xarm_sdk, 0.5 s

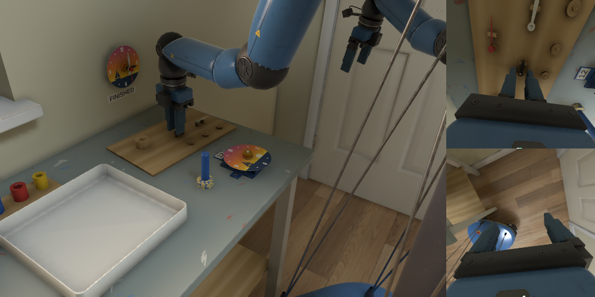R 546 -240 147, 16 5 -99, 43 -90 3, 94. L 496 361 38, 0 0 -100, -86 -51 0, 22. Base. Camera -411 560 544, 80 -30 -53, -34 -94 2
right.set_servo_cartesian([545.9, -239.5, 147.3, 178.5, -9.7, 25.5])
right.set_gripper_position(850)
left.set_servo_cartesian([496.0, 361.1, 38.5, 179.9, 0.1, -59.4])
left.set_gripper_position(198)
base.move(0.0, 0.0, 0.0)

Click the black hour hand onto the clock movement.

right.set_servo_cartesian([545.7, -239.6, 147.3, 178.5, -9.7, 25.5])
left.set_servo_cartesian([496.0, 360.6, 33.1, 180.0, 0.0, -59.4])
left.set_gripper_position(0)
base.move(-0.1, 0.1, 0.0)
